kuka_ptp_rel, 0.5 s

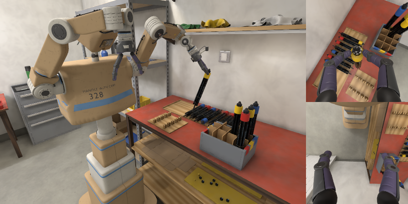R joints 154 -19 -138 56 69 96 -156, 282 33 1269, 0 0 -100, 0 100 0, 126, tips 0 -74 146, 0 74 147. L joints 144 -6 94 113 64 12 -87, 368 572 1194, 52 30 -80, 49 -87 -1, 25, tips 0 21 145, 0 -21 145. Torso joints 519. Base. Camera 933 -395 1447, -69 61 -39, 67 74 -4

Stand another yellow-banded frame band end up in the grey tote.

L: PTP_REL {A1 -1.17, A2 -0.98, A3 7.90, A4 -8.47, A5 5.11, A6 -8.49, A7 -1.56}
L: GRIP(10.6)
